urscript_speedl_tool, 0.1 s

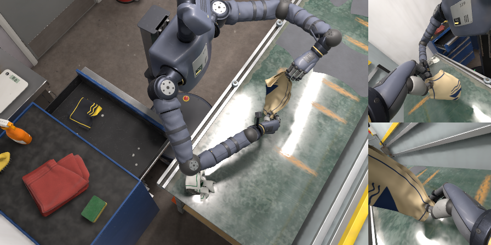R 406 1466 647, 16 56 82, 98 0 -19, 0, tips 16 44 122, 21 57 126, 4 55 124, -13 50 122, -28 53 109. L 452 1257 755, -26 96 -10, 74 27 62, 0, tips 15 -47 121, 21 -58 126, 4 -56 124, -12 -51 122, -27 -53 109. Base. Camera 1581, -1 92 38, 100 2 0

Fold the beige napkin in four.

speedl(in_tool([-0.028, -0.033, -0.081, -0.14, -0.45, 0.12]), a=5) # right
rq_move(255) # right
set_thumb([0.000, 0.000, 0.000]) # right
set_index([0.000, 0.000, 0.000]) # right
set_middle([0.000, 0.000, 0.000]) # right
set_ring([0.000, 0.000, 0.000]) # right
set_little([0.000, 0.000, 0.000]) # right
speedl(in_tool([0.014, 0.030, 0.057, 0.17, -0.06, -0.18]), a=5) # left
rq_move(255) # left
set_thumb([0.000, 0.000, 0.000]) # left
set_index([0.000, 0.000, 0.000]) # left
set_middle([0.000, 0.000, 0.000]) # left
set_ring([0.000, 0.000, 0.000]) # left
set_little([0.000, 0.000, 0.000]) # left
set_base([0.000, 0.000, 0.00])
